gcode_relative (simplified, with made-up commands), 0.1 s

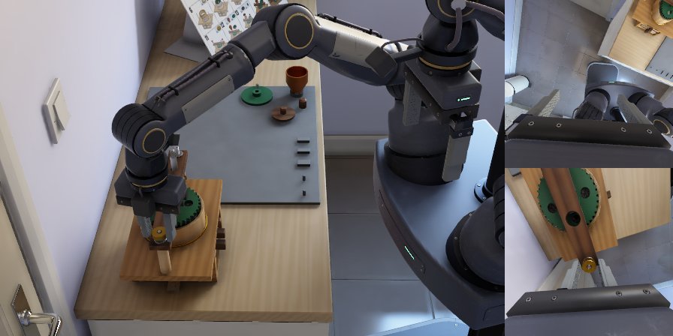R 626 -24 192, -1 0 -100, -86 51 1, 35. L 268 221 493, 0 0 -100, 0 -100 0, 110. Base. Camera 653 864 1070, -17 -74 -65, -97 25 -4

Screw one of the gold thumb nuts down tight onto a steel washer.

T1 G91 G1 X-0.7 Y-0.6 Z-0.6 A0.0 B0.0 C8.0 S39.8
